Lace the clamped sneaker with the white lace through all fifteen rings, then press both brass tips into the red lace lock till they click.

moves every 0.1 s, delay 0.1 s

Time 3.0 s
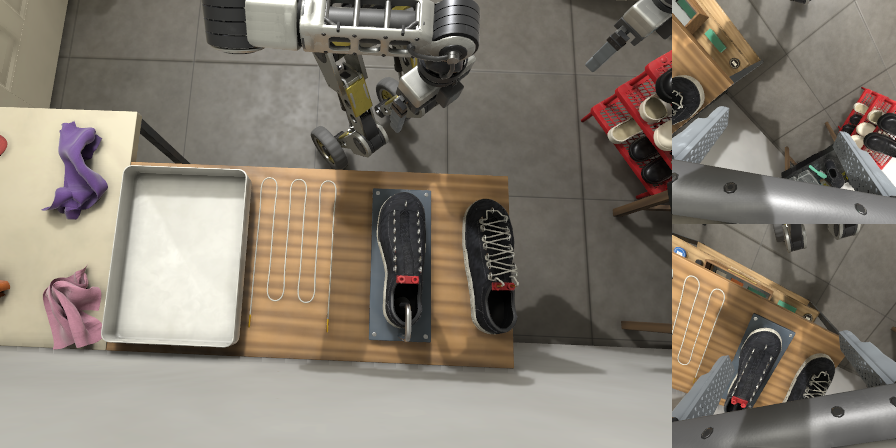C579 R538678330500600500580500560110e468629339 L624674355500600500580500560110e633631424

B538500500
B523500500
hold
hold
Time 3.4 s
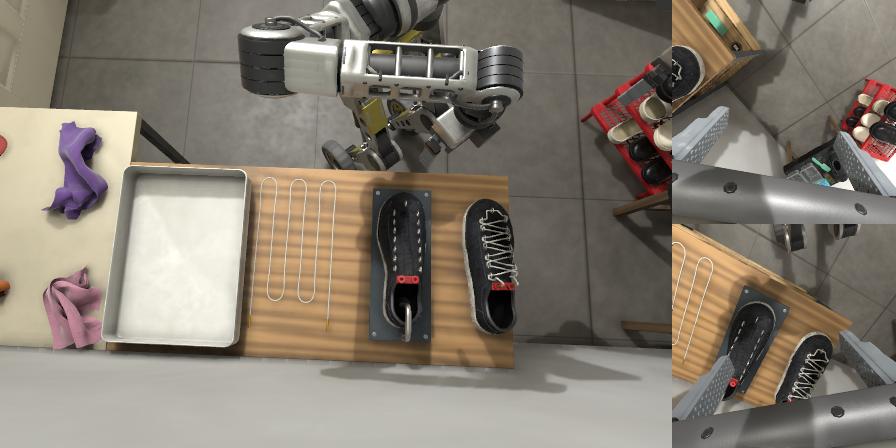C579 R547678318500600500580500560110e475629330 L633674343500600500580500560110e640631414

hold
hold
hold
hold
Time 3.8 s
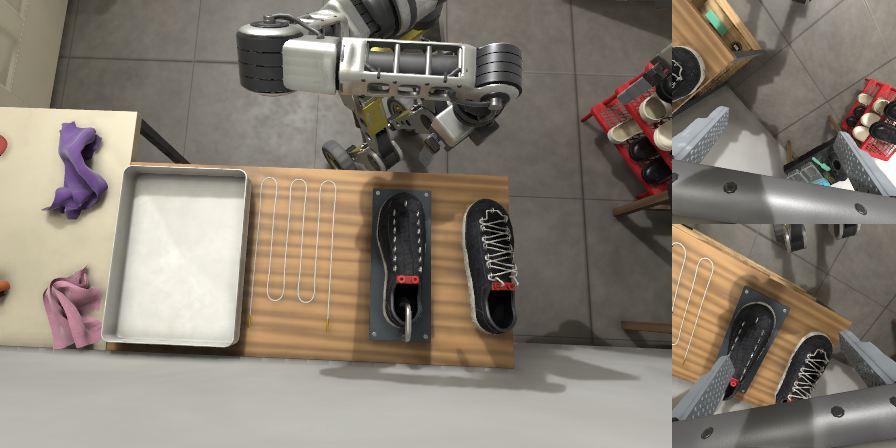C579 R546678319500600500580500560110e475629331 L632674344500600500580500560110e640631415

hold
hold
B500500499
B500500492
B500500480
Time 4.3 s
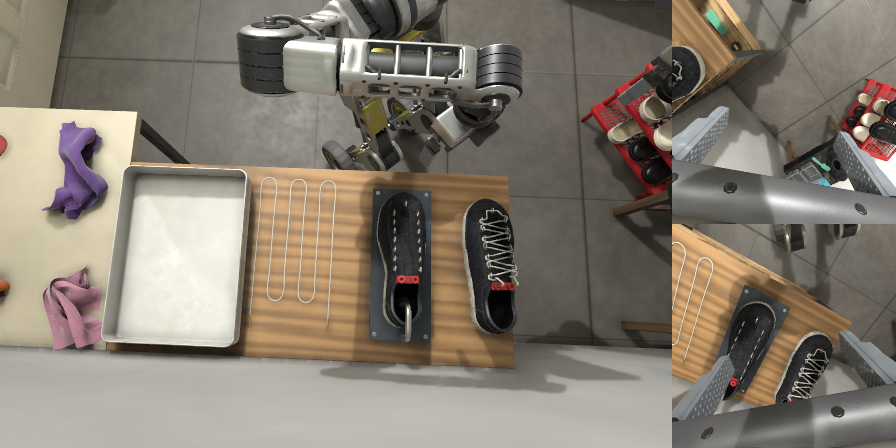C579 R546678319500600500580500559110e474629331 L632674344500600500580500560110e640631414

L499500499 B500500468
B500500457
R499500500 B500500447
B500500439
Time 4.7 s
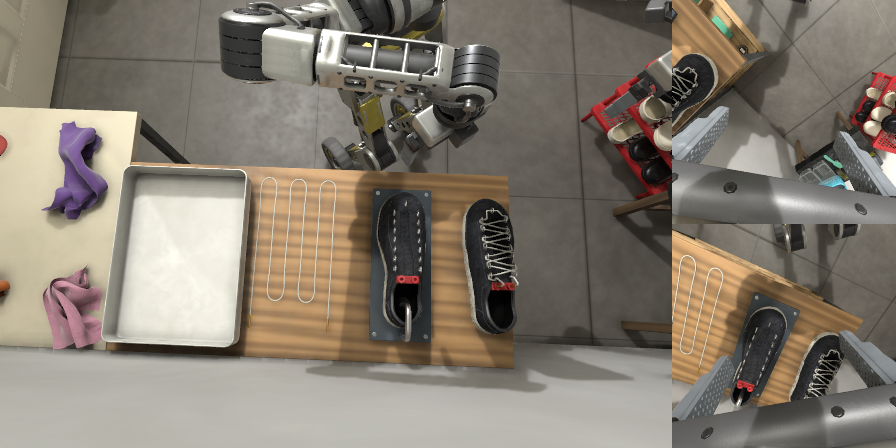C579 R535678319500600500586500550110e463629340 L623674334500600500586500550110e638631401

R499500500 B500500433
R499500500 L499500499 B500500428
B500500425
B500500424
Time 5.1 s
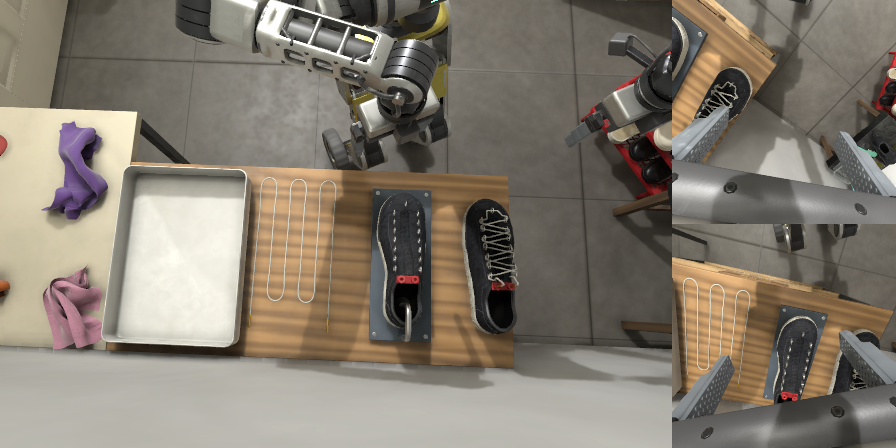C579 R513678323500600500595500531110e447629359 L603674318500600500595500531110e631631380

B500500426
B500500430
B500500435
B500500442
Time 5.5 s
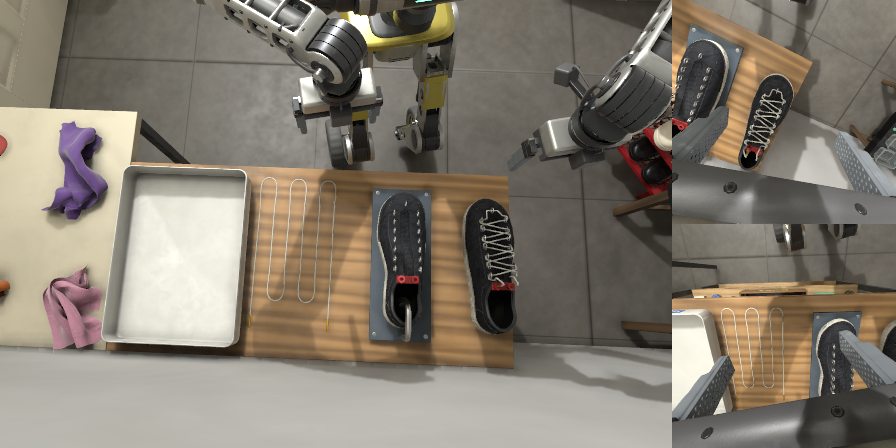C579 R492678331500600500600500509110e436629381 L578674307500600500600500509110e620631361

B500500451
L501500501 B500500461
R501500500 B500500472
L501500500 B500500484
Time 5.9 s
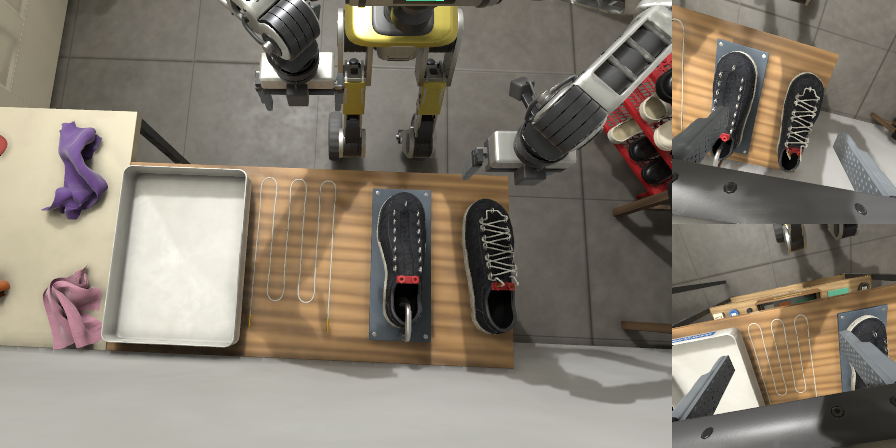C579 R480678339500600500600500495110e432629394 L562674303500600500600500495110e613631351

R501500499 L502500500
R501500499
hold
hold
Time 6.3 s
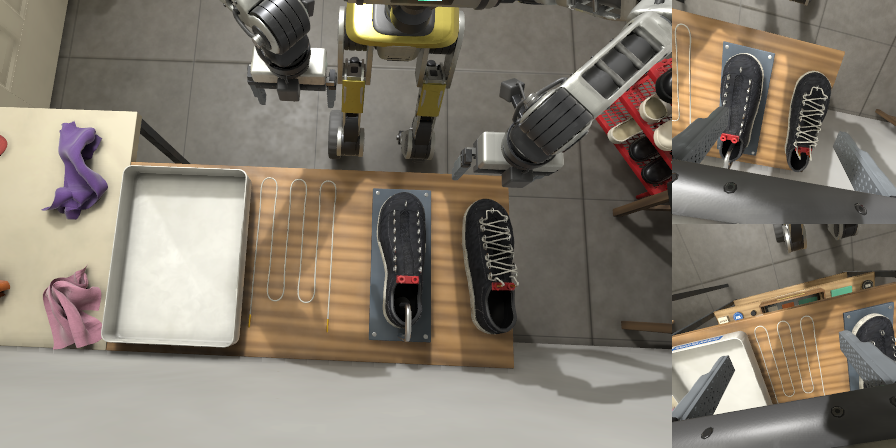C579 R479678340500600500600500493110e432629395 L561674302500600500600500493110e613631351

hold
hold
R499500498499500500500
R498500496497501499500
R496500492495502499500
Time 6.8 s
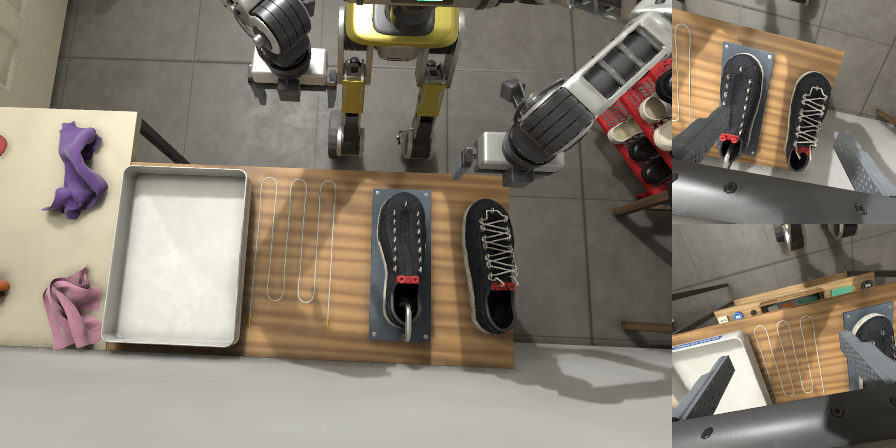C579 R478678339500600499600500493110e432629395 L560674302500600500600500493110e612631351

R493501489493503499500e498500507
R491501485491504498500e497500510
R488499482489504498500e495502511
R486498479487504498500e494503512
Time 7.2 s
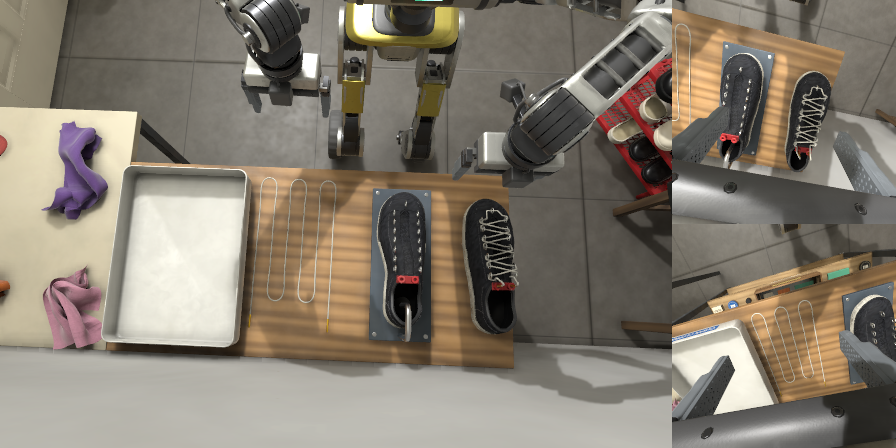C579 R475678334502599487599496488110e430630399 L560674302500600500600500493110e612631351

R484497477485504498500e493504514
R481495475483504497500e492505516
R479493473481504497500e491507518
R477491473479504498500e490509518
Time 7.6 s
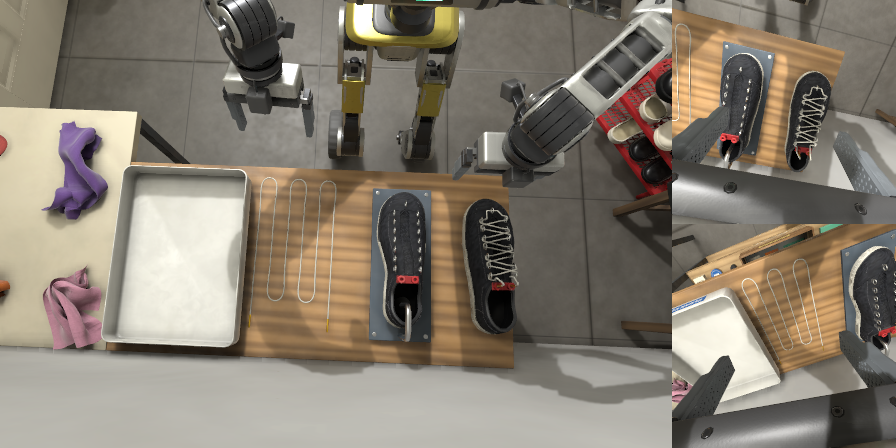C579 R467676323504593463598489484110e427632406 L560674302500600500600500493110e613631351

R475489473478503498500e490511519
R475486474477502497500e490512519
R475484475476500498500e489514519
R476482477475499499500e489516518
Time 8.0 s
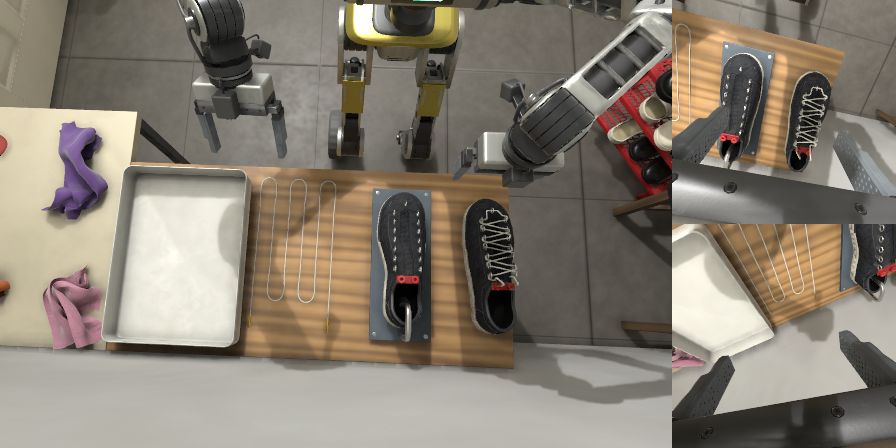C579 R456671312505575434597481485110e422638414 L560674302500600500600500493110e613631351

R480481480475497499500e489518517
R484480483474495499500e489520516
R489479487473493499500e489523515
R497479492473491499500e490524513
